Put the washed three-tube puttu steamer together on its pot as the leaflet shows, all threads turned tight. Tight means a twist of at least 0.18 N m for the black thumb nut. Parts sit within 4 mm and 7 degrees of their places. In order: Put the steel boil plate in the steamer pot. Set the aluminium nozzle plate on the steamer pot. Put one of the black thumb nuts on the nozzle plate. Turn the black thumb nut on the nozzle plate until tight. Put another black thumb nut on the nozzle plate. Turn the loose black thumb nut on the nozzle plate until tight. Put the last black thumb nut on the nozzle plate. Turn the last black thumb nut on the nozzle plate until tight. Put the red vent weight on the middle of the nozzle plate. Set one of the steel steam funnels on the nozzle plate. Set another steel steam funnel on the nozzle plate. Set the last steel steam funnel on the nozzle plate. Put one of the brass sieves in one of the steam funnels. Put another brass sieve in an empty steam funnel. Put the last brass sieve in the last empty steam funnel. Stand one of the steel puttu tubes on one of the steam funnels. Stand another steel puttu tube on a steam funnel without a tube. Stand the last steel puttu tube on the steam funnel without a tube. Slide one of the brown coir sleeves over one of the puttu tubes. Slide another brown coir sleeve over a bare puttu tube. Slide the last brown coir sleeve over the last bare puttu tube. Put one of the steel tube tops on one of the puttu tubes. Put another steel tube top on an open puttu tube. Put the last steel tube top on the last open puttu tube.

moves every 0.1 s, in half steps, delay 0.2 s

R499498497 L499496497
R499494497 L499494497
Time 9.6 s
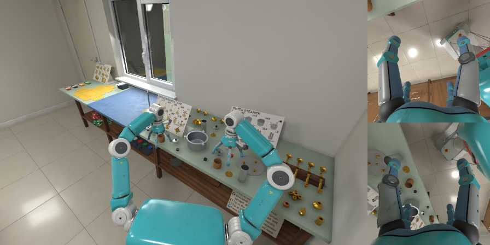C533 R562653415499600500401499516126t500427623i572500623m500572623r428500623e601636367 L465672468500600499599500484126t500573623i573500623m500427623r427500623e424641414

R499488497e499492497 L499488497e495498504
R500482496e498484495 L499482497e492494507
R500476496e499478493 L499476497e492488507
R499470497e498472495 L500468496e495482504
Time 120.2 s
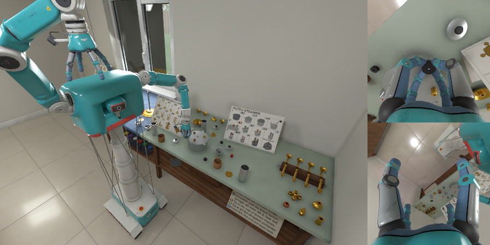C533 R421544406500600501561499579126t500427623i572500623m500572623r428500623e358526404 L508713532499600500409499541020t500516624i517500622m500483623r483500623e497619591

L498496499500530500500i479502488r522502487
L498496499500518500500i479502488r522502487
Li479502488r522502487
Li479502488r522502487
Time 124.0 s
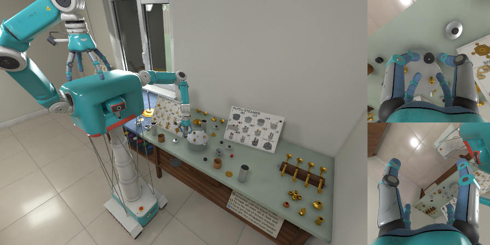C533 R421544406500600501561499579126t500427623i572500623m500572623r428500623e358526404 L508703532500600500406500534051t500532623i532500623m500468623r468500623e497613594

B536500500
B546500500
B554500499
B559500499
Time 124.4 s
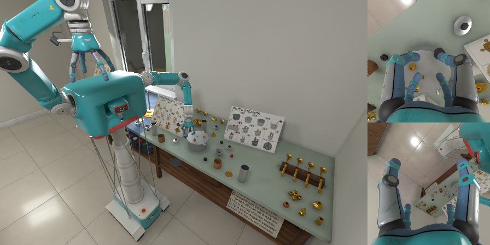C533 R428543400501600501561499579126t500427623i572500623m500572623r428500623e366526398 L516703526500600500406500534051t500532623i532500623m500468623r468500623e505614587

B561500499
B561500499
B558500499
B552500498
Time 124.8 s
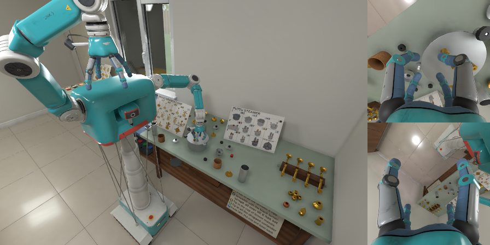C533 R448544384500600501561499579126t500427623i572500623m500572623r428500623e386526382 L536703510500600500406500534051t500532623i532500623m500468623r468500623e525614572

B543500498
B531500499
B518500500
hold
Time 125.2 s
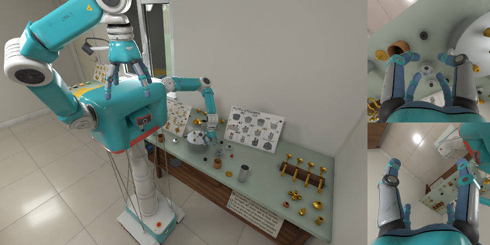C533 R467544370500600501562499579126t500427623i572500623m500572623r428500623e403526369 L554703495500600500406500535051t500532623i532500623m500468623r468500623e543614558

hold
hold
hold
L489504494500494500500 B500500500
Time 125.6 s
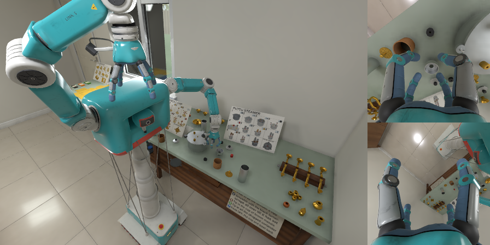C533 R469544368500600501562499579126t500427623i572500623m500572623r428500623e407526366 L557703493500600500406500535051t500532623i532500623m500468623r468500623e547613555

L473512490500484500500
R496496503 L462526486500458500500
L457538486500432500500
L464546487500418500500
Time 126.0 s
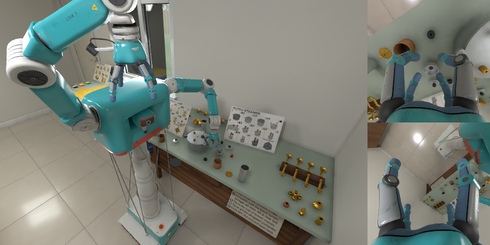C533 R470544367500600501562499579126t500427623i572500623m500572623r428500623e407526366 L555705491500600500404500529051t500532623i532500623m500468623r468500623e547615554

L473552490500414500500
L480556494500428500500
L488554498500448500500
L494540499498472499500
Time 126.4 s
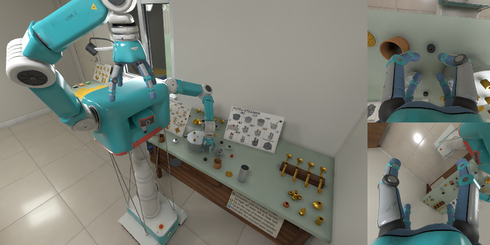C533 R470544367500600501562499579126t500427623i572500623m500572623r428500623e407526366 L548715489500600500404500472051t500532623i532500623m500468623r468500623e544627552

L496526500498490499500
L498512499
hold
hold
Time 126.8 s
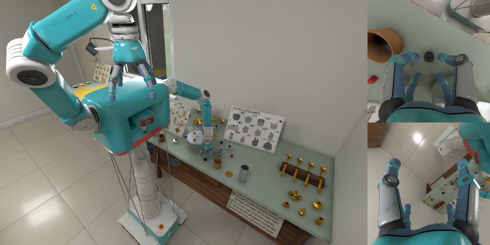C533 R470544368500600501562499579126t500427623i572500623m500572623r428500623e407526366 L546725488500600500414500449051t500532623i532500623m500468623r468500623e541635551

L499496502500500500500
hold
hold
L499506502t500497500i498500500m500503500r503500500
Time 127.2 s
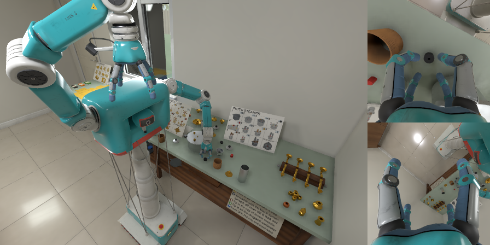C533 R470544368500600501562499579126t500427623i572500623m500572623r428500623e407526366 L546725488500600500414500449051t500532623i532500623m500468623r468500623e541635551

L500518504t500495499i495500499m500506499r505500499
L500526504t500498500i498500500m500502500r502500500
L500532504t500494498i493500498m500508498r507500498
L498536504t500501501i501500501m500499501r500500501
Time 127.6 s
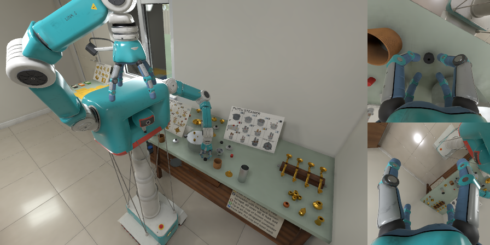C533 R470544367500600501562499579126t500427623i572500623m500572623r428500623e407526366 L546727488500600500414500449046t500530623i530500623m500470623r470500623e540636550

L497534501i501500501
L500520500t500503501m500497501
Lt500501500
L499498502
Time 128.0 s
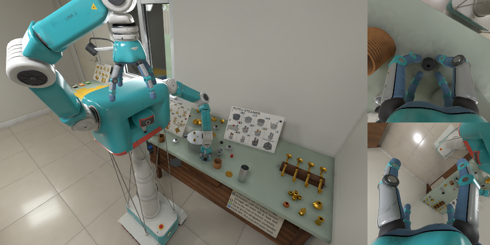C533 R470544367500600501562499579126t500427623i572500623m500572623r428500623e407526366 L546735489500600500414500449043t500528623i528500623m500472623r472500623e539640548

hold
hold
L500498500
Lt500495500i496500500m500505500r505500500
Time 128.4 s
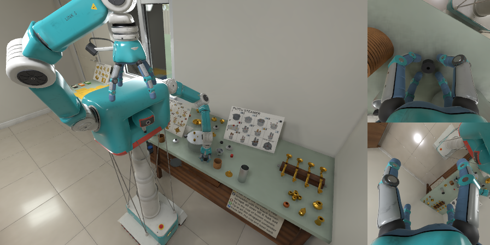C533 R470544368500600501562499579126t500427623i572500623m500572623r428500623e407526366 L546736489500600500414500449045t500529623i529500623m500471623r471500623e539641548

Li495500500r506500500
Lt500494500i495500500m500505500
Lt500494500i495500500m500506500r506500500
Lt500494500i495500500m500505500r506500500
Lt500494500i495500500m500506500r506500500
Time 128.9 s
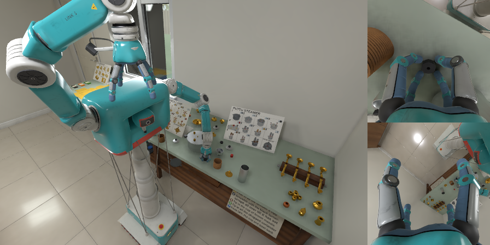C533 R470544367500600501562499579126t500427623i572500623m500572623r428500623e407526366 L546736489500600500414500449036t500524623i525500623m500475623r476500623e539641548

L500498500t500494500i495500500m500506500r506500500
Lt500494500i495500500m500506500r506500500
Lt500498499i498500499m500503499r503500499
Lt500492496i489500495m500512494r511500494
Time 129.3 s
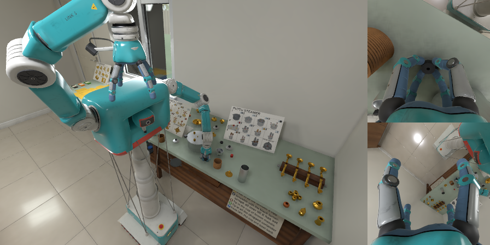C533 R470544367500600501562499579126t500427623i572500623m500572623r428500623e407526366 L546736489500600500414500449024t500518624i520500624m500481624r482500624e539641548

Lt500487492i481500490m500520489r519500489
Lt500483491i477500487m500524486r523500486
Lt500484491
hold
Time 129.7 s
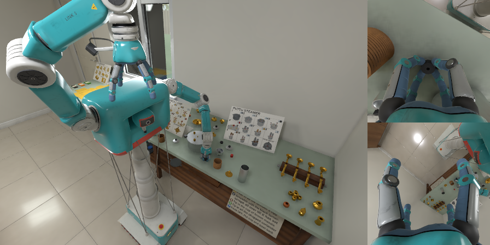C533 R470544368500600501562499579126t500427623i572500623m500572623r428500623e407526366 L546736489500600500414500449021t500517623i519500623m500482623r484500623e539641548

Lt500487493i482500490m500520489r518500490
Lt500489495i485500493m500516492r515500493
hold
Lr515500492
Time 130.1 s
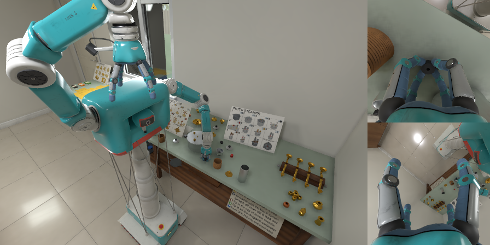C533 R470544368500600501562499579126t500427623i572500623m500572623r428500623e407526366 L546736489500600500414500449020t500516623i518500623m500482623r484500623e539641548

Lt500489494
hold
L500494500
L500482500
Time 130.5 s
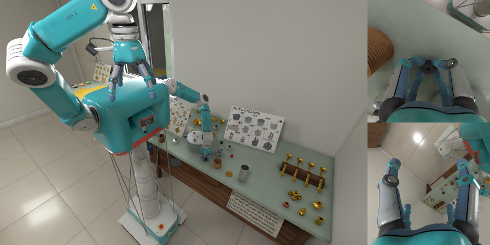C533 R470544368500600501562499579126t500427623i572500623m500572623r428500623e407526366 L546736489500600500414500449021t500516623i518500623m500482623r484500623e539641548

L500468500500494500500
L500454500500472500500
L498444499500446500500
L499448502500424500500
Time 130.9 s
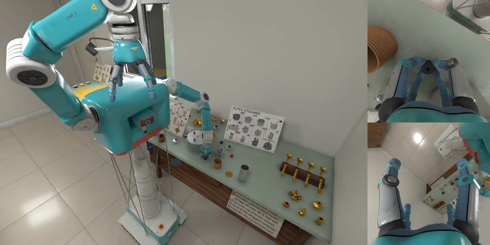C533 R470544367500600501562499579126t500427623i572500623m500572623r428500623e407526366 L546732489500600500416500445021t500516623i518500623m500482623r484500623e539639549

L499458502500412500500
L499464502500410500500t500488494i484500492m500518491r516500491
L499468502500410500500t500487493i482500490m500520489r519500490
L499472502500408500500t500485492i479500489m500522488r521500488
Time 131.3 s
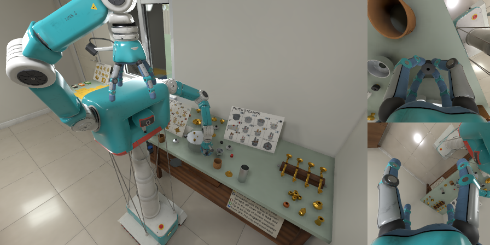C533 R470544368500600501562499579126t500427623i572500623m500572623r428500623e407526366 L546721489500600500461500408021t500516623i518500623m500482623r484500623e538637553

L497472501500408500500i479500488m500523487
L499472502500410500500
L500474504500410500500t500485492
L500476504500408500500
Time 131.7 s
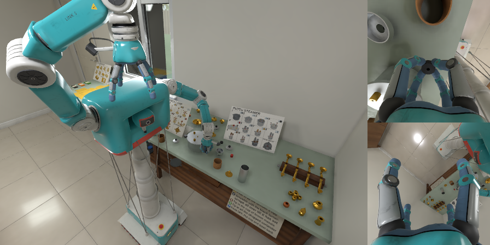C533 R470544368500600501562499579126t500427623i572500623m500572623r428500623e407526366 L546715489500600500528500404020t500516623i518500623m500483623r484500623e535639556

L497476505498408499500
L497476505500408500500
L498474508500408500500
L498474508500408500500
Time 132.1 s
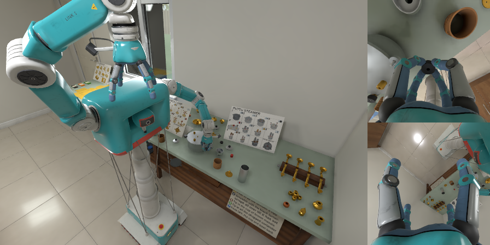C533 R470544367500600501562499579126t500427623i572500623m500572623r428500623e407526366 L546710490500600500583500445020t500516623i518500622m500483623r484500623e531641559

L499476511500410500500
L498476512500410500500
L497476514500408500500
L497476519500408500500
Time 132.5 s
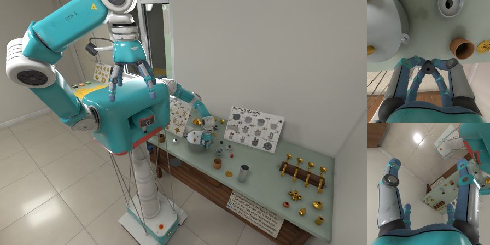C533 R470544367500600501562499579126t500427623i572500623m500572623r428500623e407526366 L546705492500600500599500510020t500516623i518500622m500483623r484500623e526645561

L497476523500410500500
L496476529500410500500
L496480537500414500500
L495492538500436500500
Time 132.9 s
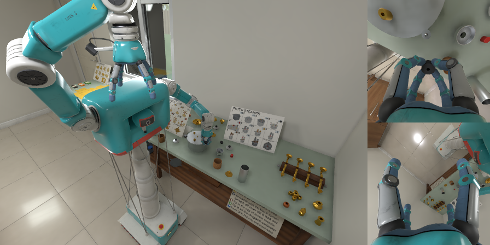C533 R470544367500600501562499579126t500427623i572500623m500572623r428500623e407526366 L545700496500600500570500572020t500516623i518500622m500483623r484500623e519649563

L494506536501460498500t500487493i482500491m500520489r518500490
L497516523501482498500t500489494i486500493m500516491r515500492
L500518509500496500500
L499510502
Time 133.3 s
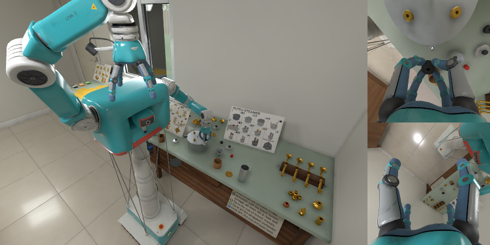C533 R470544368500600501562499579126t500427623i572500623m500572623r428500623e407526366 L544700504500600500534500594020t500516623i518500622m500483623r484500623e511652567

L500502500i485500493
hold
hold
L501502512
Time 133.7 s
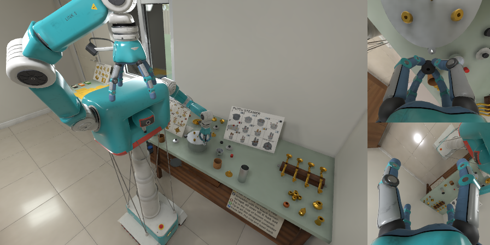C533 R470544368500600501562499579126t500427623i572500623m500572623r428500623e407526366 L544702504500600500533500594021t500516623i518500623m500482623r484500623e509652568

L503506520
L503508520
L500512513
L501514507
L500516504
